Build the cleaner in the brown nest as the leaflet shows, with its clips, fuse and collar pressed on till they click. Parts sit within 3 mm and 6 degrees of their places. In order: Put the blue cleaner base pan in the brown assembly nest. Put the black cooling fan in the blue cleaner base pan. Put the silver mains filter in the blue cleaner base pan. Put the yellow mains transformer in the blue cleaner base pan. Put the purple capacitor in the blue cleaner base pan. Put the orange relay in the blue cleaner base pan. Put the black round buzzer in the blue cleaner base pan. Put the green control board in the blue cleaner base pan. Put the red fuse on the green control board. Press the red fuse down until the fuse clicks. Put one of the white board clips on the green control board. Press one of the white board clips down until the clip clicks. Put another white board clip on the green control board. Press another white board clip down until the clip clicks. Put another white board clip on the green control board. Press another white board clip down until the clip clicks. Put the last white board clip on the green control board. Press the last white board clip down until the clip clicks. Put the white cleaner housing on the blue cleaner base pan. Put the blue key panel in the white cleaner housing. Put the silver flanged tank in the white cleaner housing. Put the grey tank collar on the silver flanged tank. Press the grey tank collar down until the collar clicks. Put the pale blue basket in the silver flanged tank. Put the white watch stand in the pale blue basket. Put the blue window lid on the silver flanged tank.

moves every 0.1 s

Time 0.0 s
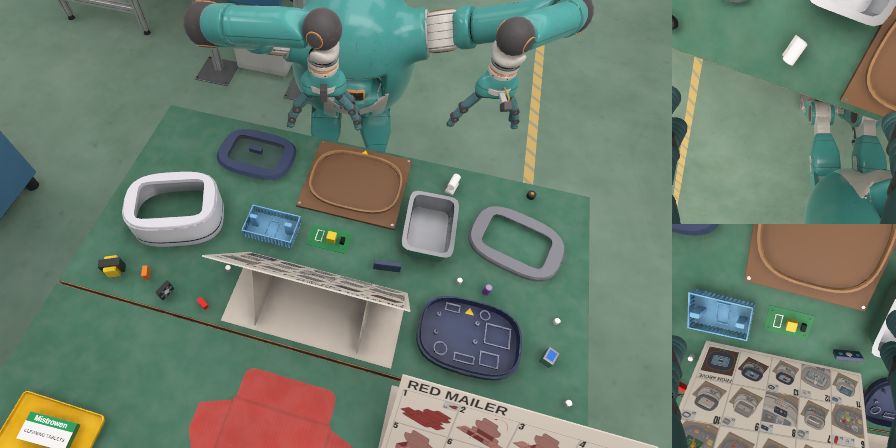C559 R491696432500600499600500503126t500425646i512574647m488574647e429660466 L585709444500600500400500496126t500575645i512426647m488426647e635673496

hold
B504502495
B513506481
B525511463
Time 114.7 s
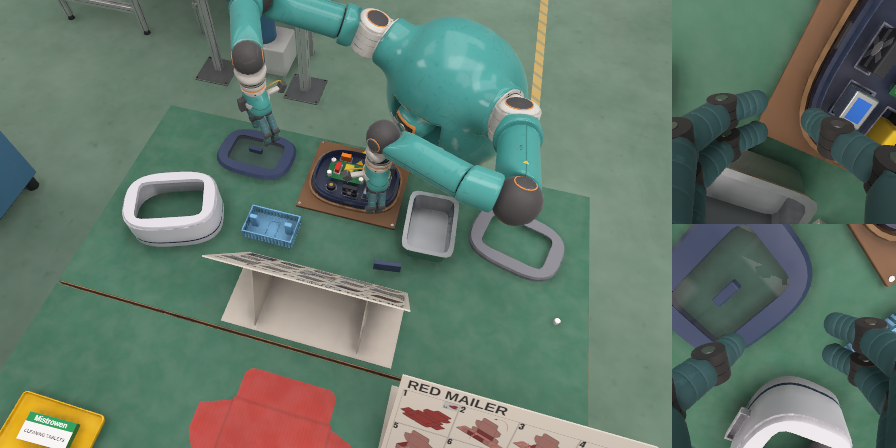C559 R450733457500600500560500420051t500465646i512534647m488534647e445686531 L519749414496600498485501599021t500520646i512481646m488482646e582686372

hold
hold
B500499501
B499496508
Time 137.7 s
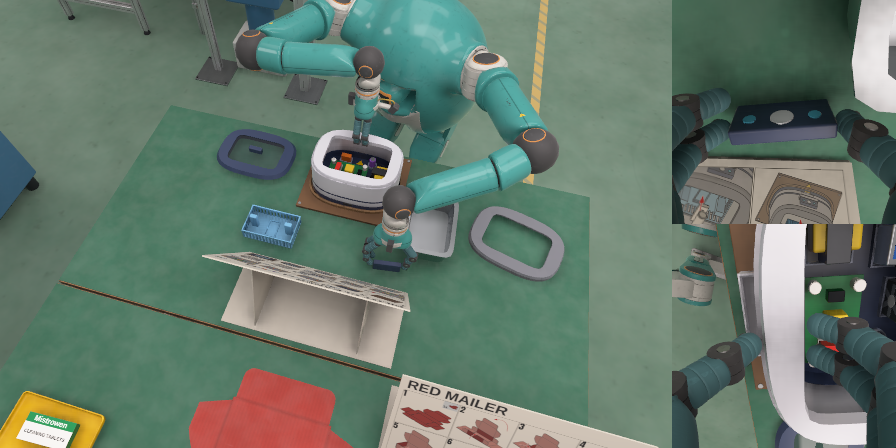C559 R517743465501600497473498404029t500477645i512523647m488523647e446696491 L531768381499599490596498474068t500543646i512458647m488457647e601692407

R500487501i500504500 L500501500t500488498i500510499m500510499
R500491500t500498501 Lt500489499i500508500m500512499
Lt500489499i500506500m500514499
R500500500 Lt500489499m500515499
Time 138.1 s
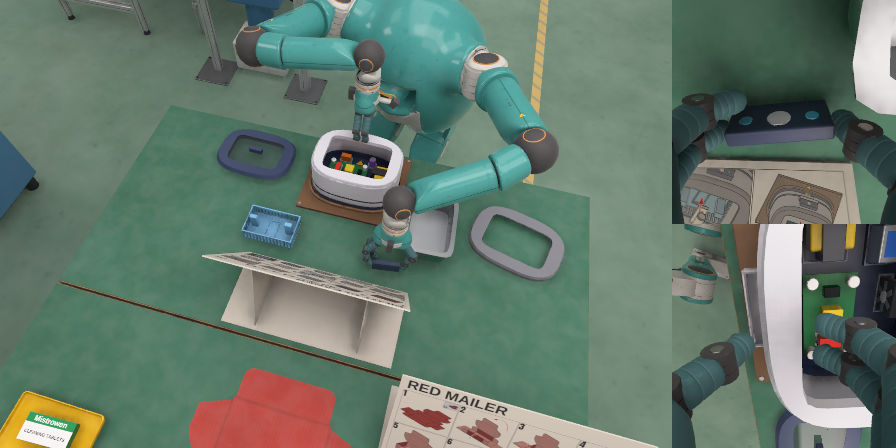C559 R517739465501600497473497404039t500472645i512528647m488527647e447694491 L531769381499599490596498474058t500539645i512469646m488457647e601692407

Lt500491499i500501500m500512499
R499500500t500496500i500503500m500504500 Lt500495499i500497500m500510499
R494500502500501500500t500488500i500512500m500512500 Lt500496500i500496501m500509500
R488499504500502500500t500480500i500520500m500520500 Lt500497500i500496501m500508500
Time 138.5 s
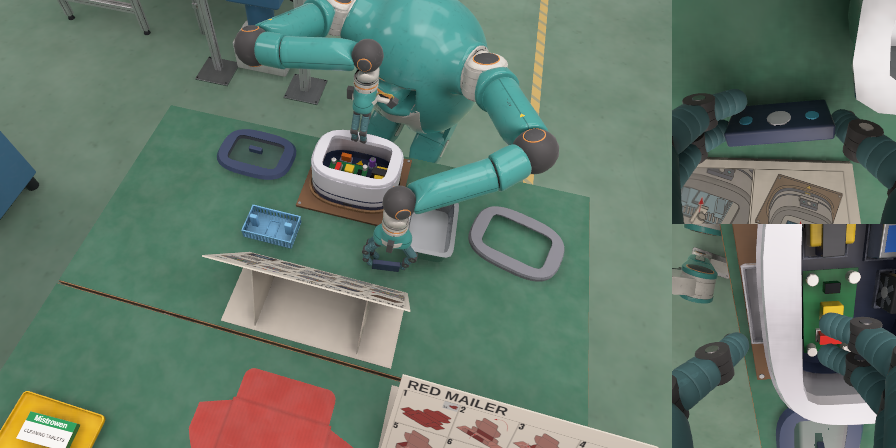C559 R515739465501600497472497404051t500465646i512534647m488533647e446694492 L531769381499599490596498473060t500539645i512467646m488457647e601692407

R481498506500504500500t500475500i500525500m500526500 Lt500497500i500497500
R475498507501506500500t500475499i500525499m500526499 Lt500494499i500500499m500511499
R468498509501507500500t500483499m500518499 Lt500490499i500503499m500513499
R463497510501508500500e474499530 Lt500488498i500505499m500514498
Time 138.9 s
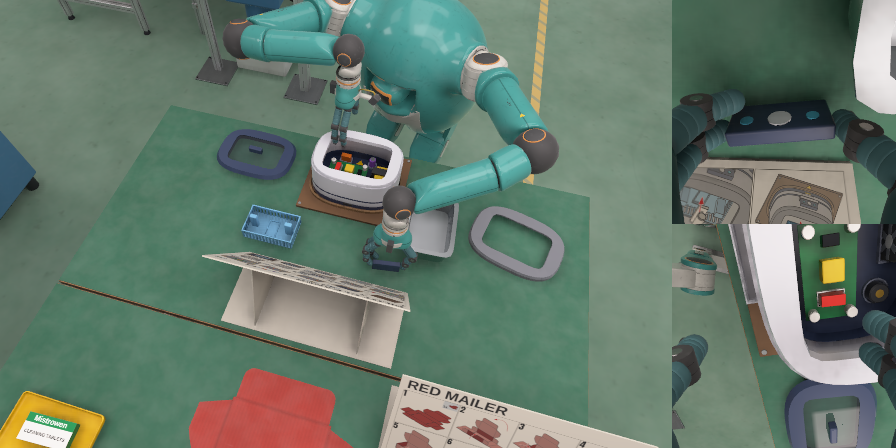C559 R503738469501600498463498407105t500438645i512560647m488561647e438695500 L531769381499599490596498473059t500539645i512468646m488458647e601692407

R462497511501508500500 Lm500514499
R461496511501509500500 Lt500490499i500502500m500513499
R461497511501509500500i500501500 Lt500493499i500499500m500511499
R461497511500508501500 Lt500495500i500497501m500509500
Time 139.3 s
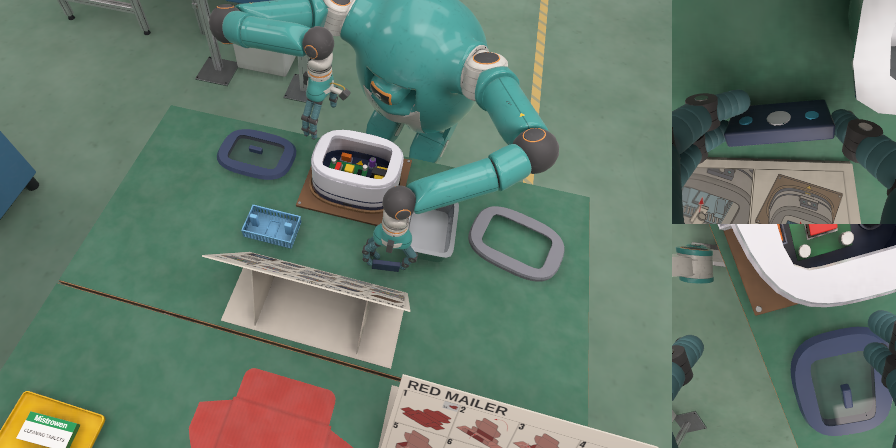C559 R488736473502600498452499412108t500437645i512562646m488562647e427696515 L531769381499599490596498474058t500539645i512470645m488457647e601692407

R461497511501508501500 Lt500496500i500496501m500508500
R461496511501509500500 Lt500497500i500496501
R461496511501509500500e489497536
R461496511501509501500 Lt500493499i500501500m500511499
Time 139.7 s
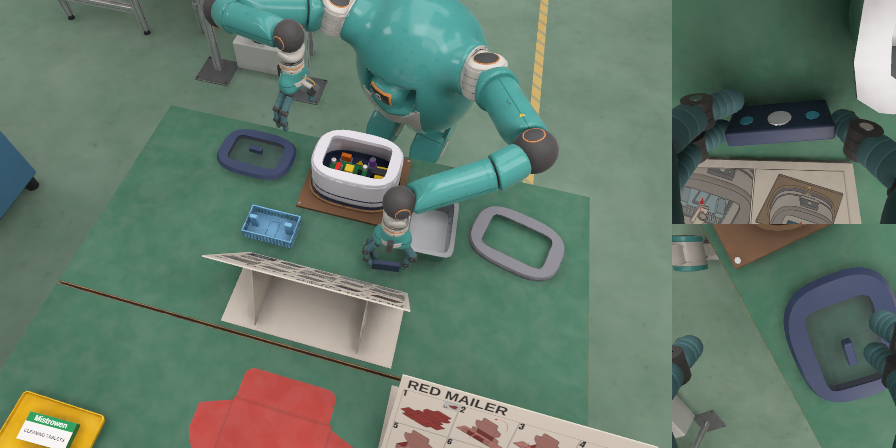C559 R469735478501600499440500420109t500437645i512562646m488562647e421696531 L531769381499599490596498473061t500540646i512466647m488457647e601692407

R462497511500508501500 Lt500489498i500504499m500514498
R464497510500508500500 Lt500488498i500505499m500515498
R468497509501507500500 Lt500489499m500513499
R474498508501506501500 Lt500492499i500499500m500511499
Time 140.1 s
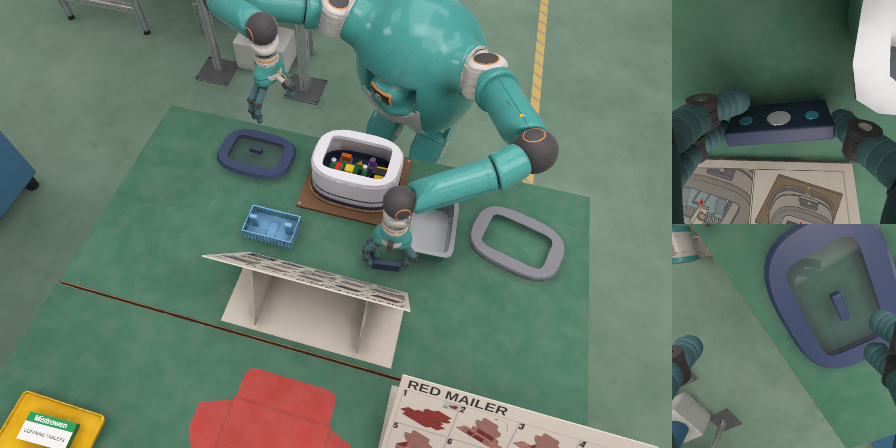C559 R456733482501600500432500427109t500437645i512562646m488562647e418696544 L531769381499599490596498474058t500539645i512470646m488457647e601692407

R481499506500504501500 Lt500495500i500497501m500510500
R487499503500503500500 Lt500496500i500496501m500509500
R493499501 Lt500497500i500496501m500508500
Li500497500
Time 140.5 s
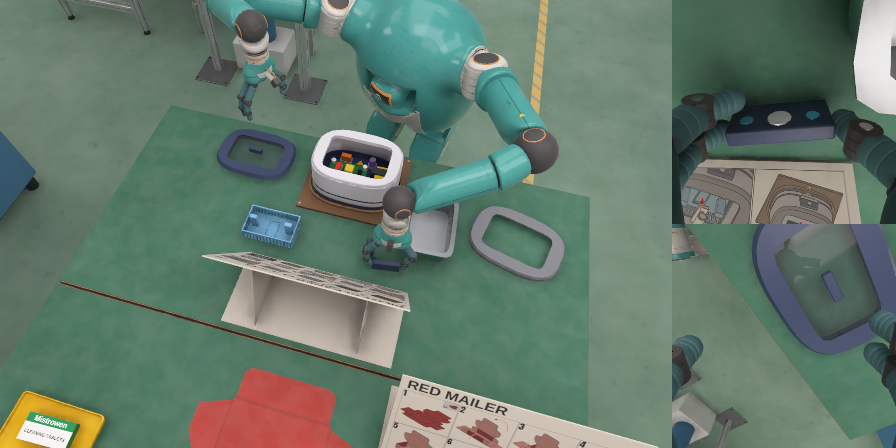C559 R449733484501600500429500430109t500437645i512562646m488562647e418696549 L531769381499599490596498474061t500540646i512466647m488457647e601692407

Lt500494499i500500499m500510499
Lt500490499i500504499m500513499
L500499500500501500500t500488498i500506499m500515498
R501500500500500501500 L500490502500504500500
R501499501500501501500 L499480505500510500500t500491499i500501500m500513499
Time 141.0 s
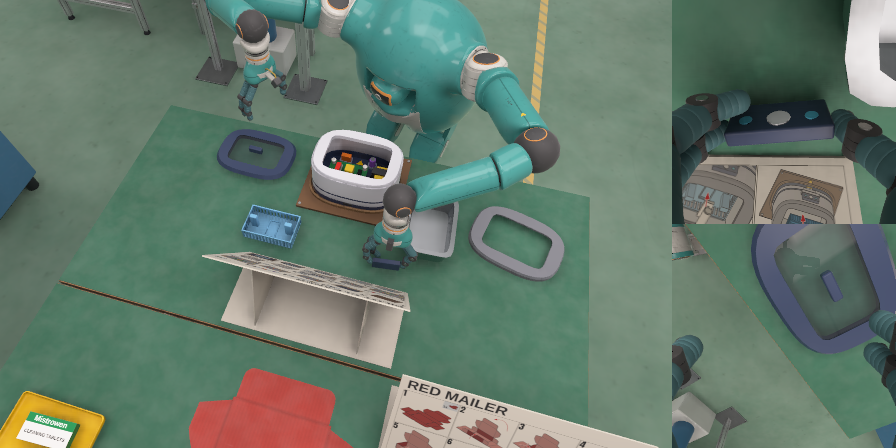C559 R450733484500600500429500430109t500437645i512562646m488562647e418696549 L531767381499599490596498471057t500538645i512470646m488457647e601691407

R501499501 L498475512499523498500t500494499i500498500m500511499e503487504
L497475518499535496500t500496500i500496501m500509500e502487504
L496475521500542495500t500497500i500495501e501488504
L496476522500545495500t500497500m500508500
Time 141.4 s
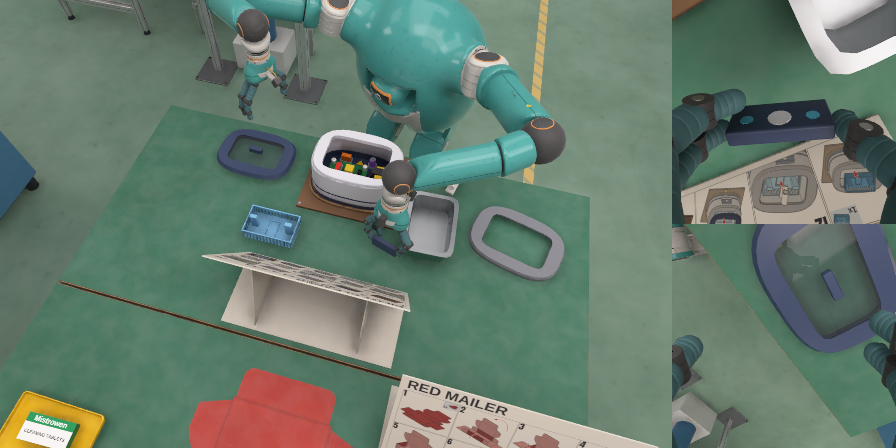C559 R450733484500600500428500430109t500437645i512562646m488562647e418696549 L529755389499599490566493425060t500540646i512467646m488457647e602686409

L495476523499547495500t500495499i500499500m500510499
L495476524499547495500t500491499i500502500m500512499
L496476524500547495500t500488498i500505499m500514498
L496476523500546495500t500487498i500505499e498491503
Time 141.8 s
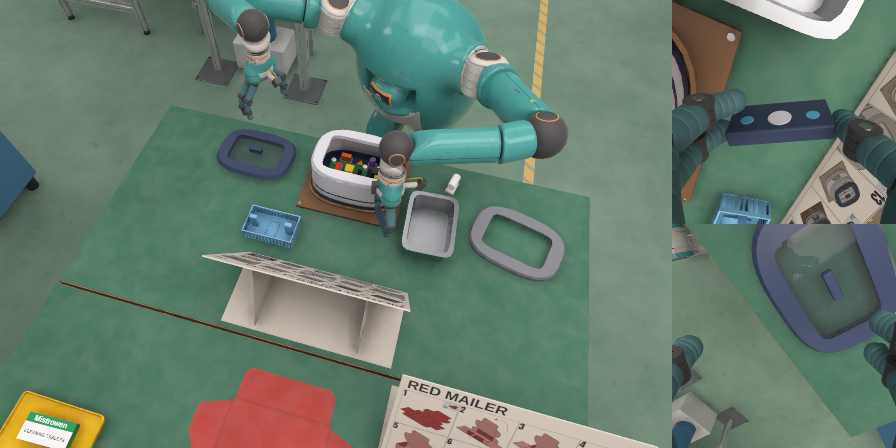C559 R450733484500600500428500430109t500437645i512562646m488562647e418696549 L527744400499599489501489401059t500539645i512469646m488458647e602683410

L496478521500543496500t500489498i500503499m500513498e497491503
L496481520500539496500t500492499i500499500m500511499e497492503
L497485515500531497500t500495499i500497500m500510499
L498489510500521498500t500497500i500496501m500509500
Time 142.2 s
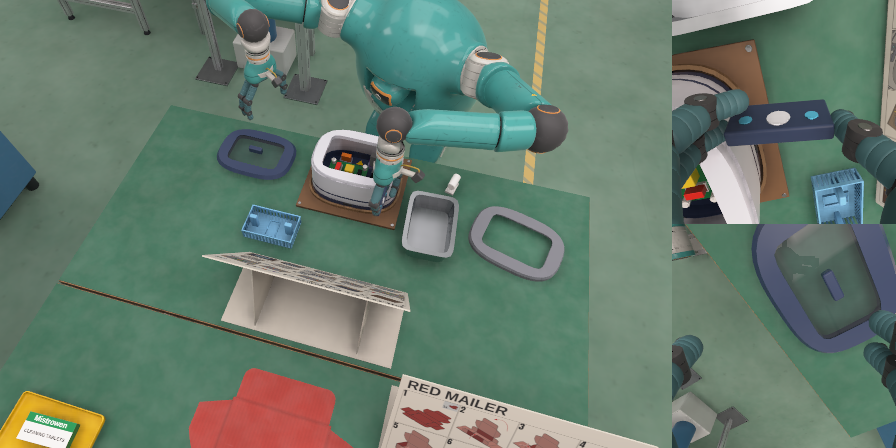C559 R450733484500600500428500430109t500437645i512562646m488562647e418696549 L526737407498599490450490414059t500539645i512469646m488457647e601680411

L499495504500510499500t500497500i500496501m500508500
L499499501
Lt500493499i500501500m500511499
L500500500500500500500t500489498i500504499m500514498
Lt500488498i500505499m500515498
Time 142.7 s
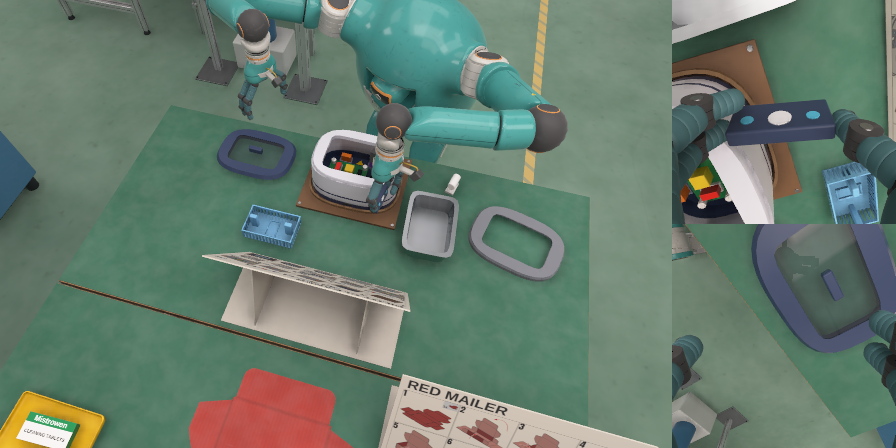C559 R450733484500600500428500430109t500437645i512562646m488562647e418696549 L525736408498599490445491417059t500539645i512467646m488458647e601680411

B498505493
Lt500492499i500501500m500512499 B495513482
Lt500494499i500497500m500510499 B493521470
Lt500496500i500496501m500509500 B491527462
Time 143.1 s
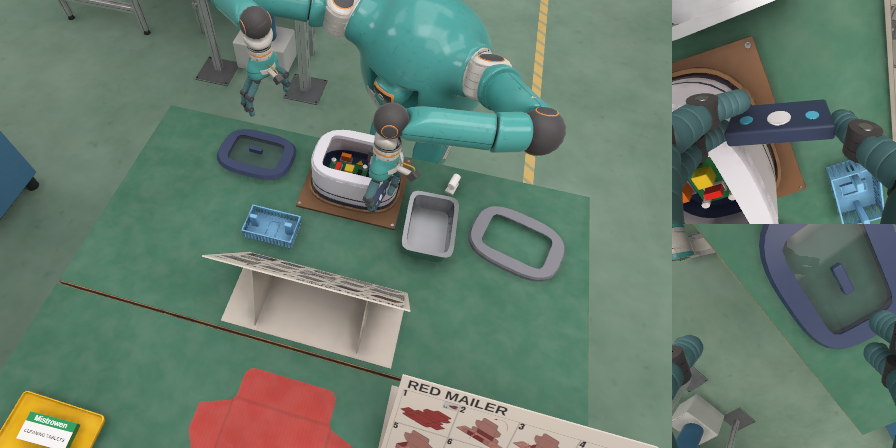C559 R452733488500600500425500434109t500437645i512562646m488562647e423696554 L524736408498599490441491420058t500539645i512470646m488457647e600680408

Lt500497500i500495501m500508500 B490529459
B490527461
Lt500493500i500500499m500510499 B492522468
Lt500489498i500504499m500513498 B495515478
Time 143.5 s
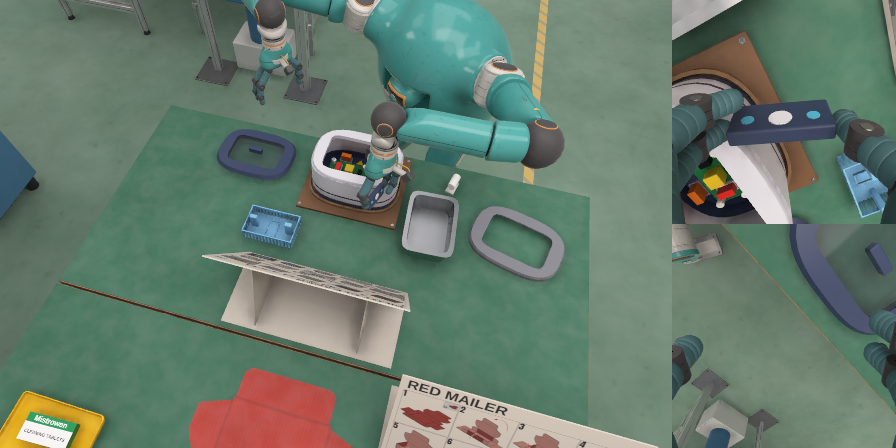C559 R459733496500600500418500442109t500437645i512562646m488562647e438696566 L522736409497599490433490426061t500540646i512466647m488458647e596680401

Lt500487498i500505499m500514498 B498506491
R498501500
Lt500491499i500501500m500513499
Lt500494499i500498500m500511499
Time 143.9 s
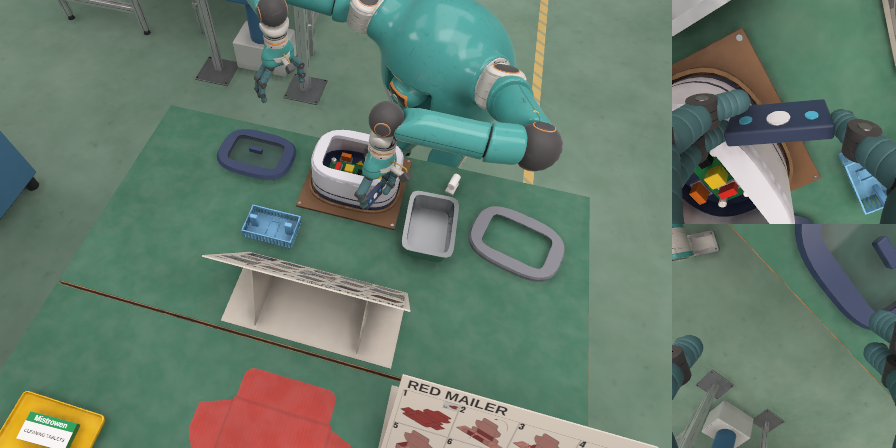C559 R460733498500600500417500444109t500437645i512562646m488562647e440696567 L521736409497599490431491428057t500538645i512470646m488457647e596680400

Lt500496500i500497501m500510500
Lt500497500i500496501m500509500
Lt500497500i500496501m500508500
Lt500494499i500499500m500510499
Lt500491499i500502500m500512499
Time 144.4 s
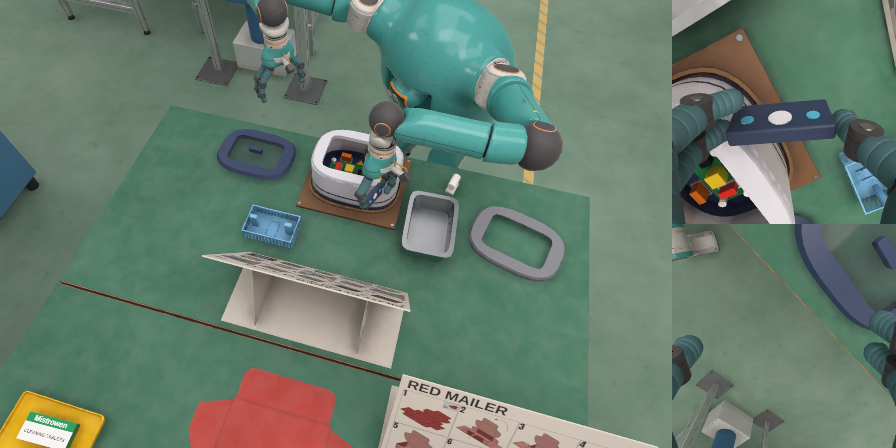C559 R460733498500600500417500444109t500437645i512562646m488562647e440696567 L521736410497599490431490428061t500540646i512466647m488458647e596680400

Lt500488498i500505499m500514498
L500500501500502500500i500505499
L500498505500509499500t500490499i500503500m500513499
L500497510499519498500t500493499i500499500m500511499
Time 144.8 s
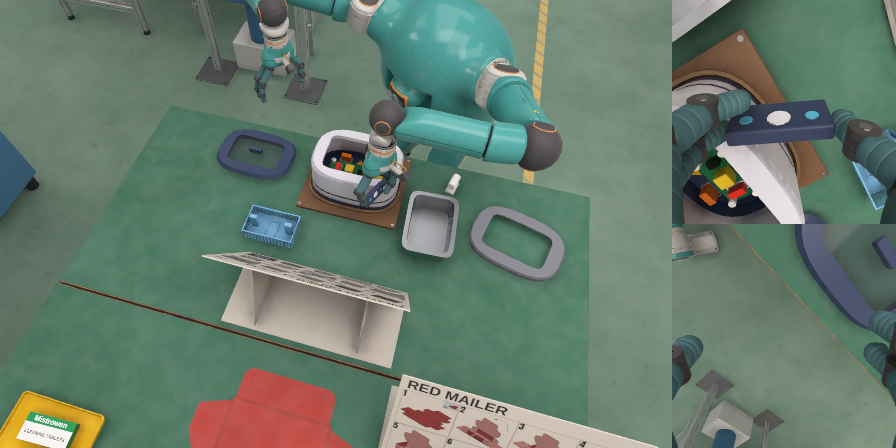C559 R460733498500600500417500444109t500437645i512562646m488562647e440696567 L521736410496599490427491432057t500539645i512471646m488457647e596680400

L499496517499532497500t500495499i500496500m500510499
L499494522499542496500t500496500m500509499
L500494525498548495500t500497500i500496500m500508499e492497502
L500493525498550495500t500495500i500498500m500509499e491495503
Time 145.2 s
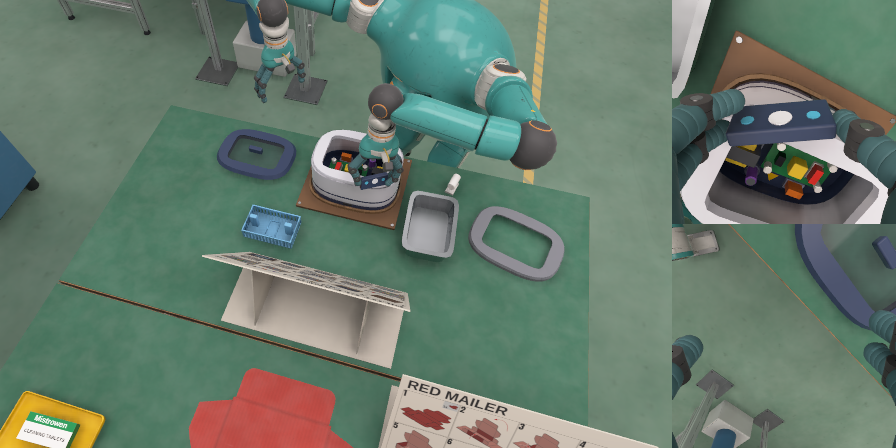C559 R460733498500600500417500444109t500437645i512562646m488562647e440696567 L520734419497599490401495484060t500540646i512467646m488458647e593679400

L499493526499551495500t500491499i500502500m500511499e491497502
L499494526499551495500t500487499i500505500m500513499e487498503
L500494526499551495500t500487498e487499503
L500493525499551495500e487499503
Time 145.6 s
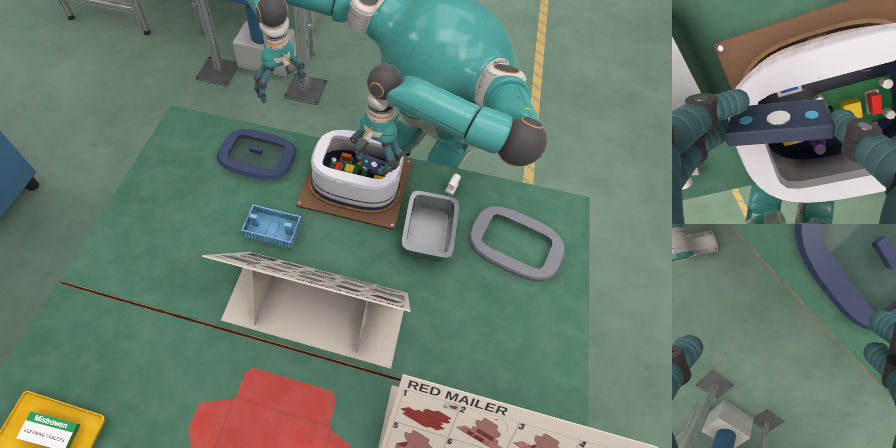C559 R460733498500600500417500444109t500437645i512562646m488562647e440696567 L520730432497599490424504565057t500538646i512470646m488457647e588678401

L500493526499551495500t500493499i500499500m500512499e485500503
L499493526499551495500t500495499i500497500m500510499e484499504
L499494526498551495500t500497499i500496500m500509499e482499505
L499494525498551495500t500497500i500496501e482500505
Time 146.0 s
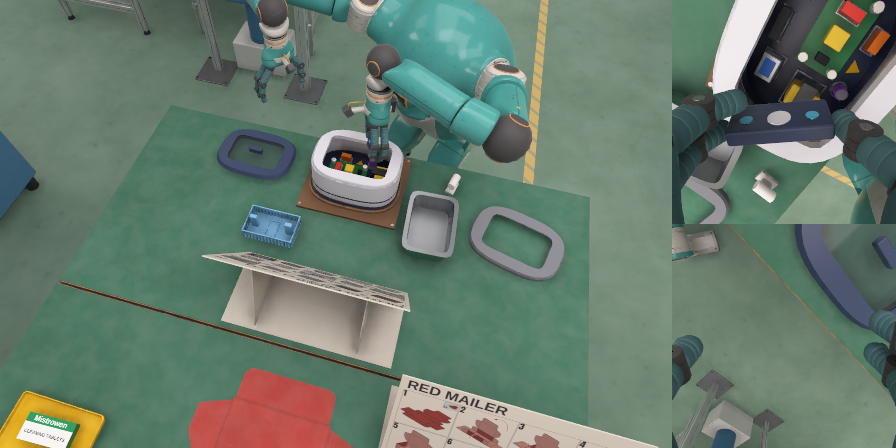C559 R460733498500600500417500444109t500437645i512562646m488562647e440696567 L520727443497599490491510599060t500540645i512468646m488457647e581678403

L499494526499551495500t500497500m500508499e481502505
L500493526499551494500t500493499i500501500m500510499e480500507
L500493525499551495500t500488499i500504499m500513499e480500508
L499493525499550495500t500487498i500505499e479502508
